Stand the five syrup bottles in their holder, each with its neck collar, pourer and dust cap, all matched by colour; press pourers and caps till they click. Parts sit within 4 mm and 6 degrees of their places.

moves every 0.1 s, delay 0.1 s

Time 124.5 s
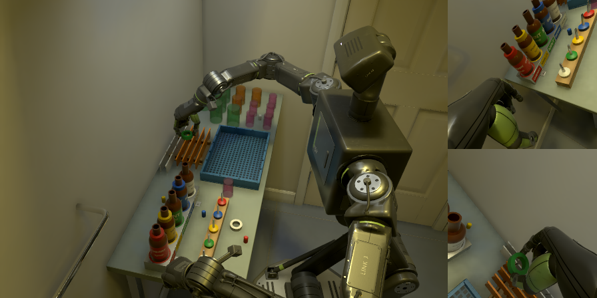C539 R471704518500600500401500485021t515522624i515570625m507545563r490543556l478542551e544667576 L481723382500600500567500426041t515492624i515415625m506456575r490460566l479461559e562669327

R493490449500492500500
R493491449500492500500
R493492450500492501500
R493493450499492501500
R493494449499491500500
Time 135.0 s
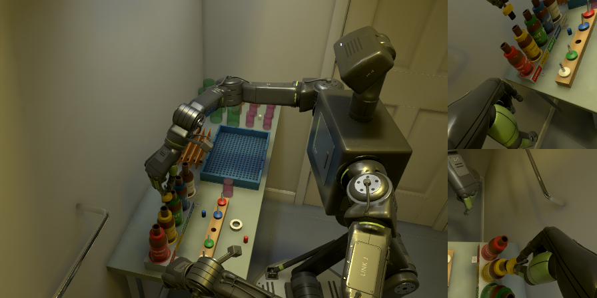C539 R462692438501600500426501432000t515537625i516554626m506545562r490543556l478542551e509662524 L481723382500600500567500426041t515492624i515415625m506456575r490460566l479461559e562669327

R491504499
hold
hold
hold
R507503501499500502500t503511496
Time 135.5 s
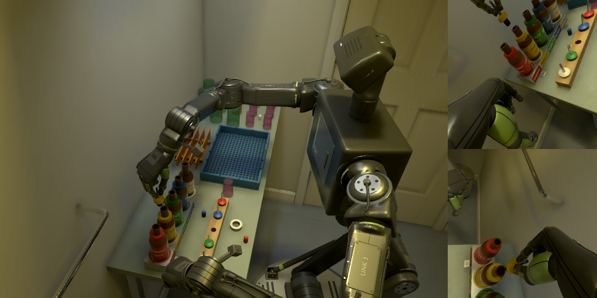C539 R458694437500600500425500434000t515537625i516554626m506545562r490543556l478542551e509662520 L481723382500600500567500426041t515492624i515415625m506456575r490460566l479461559e562669327

R512505501
R510506502499500501500
R505505501e501508500
R502505501
R501504501
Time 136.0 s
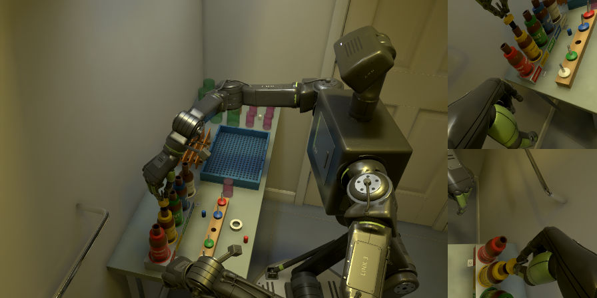C539 R462697437498600499425498434000t516537624i516554626m506545562r490543556l478542551e509665523 L481723382500600500567500426041t515492624i515415625m506456575r490460566l479461559e562669327

R501503501
R502503501
hold
hold
hold
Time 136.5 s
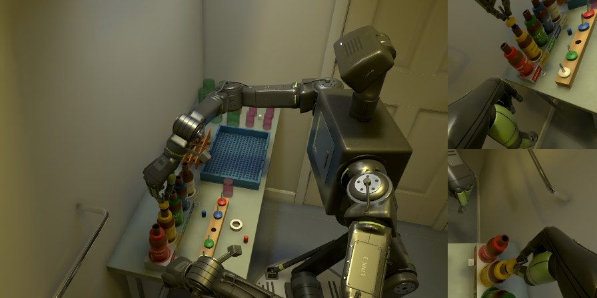C539 R462699437498600499425498434000t516537624i516554626m506545562r490543556l478542551e509666523 L481723382500600500567500426041t515492624i515415625m506456575r490460566l479461559e562669327

R501503501
R501510501
R501514501
R501513501
R501514502
R501517502
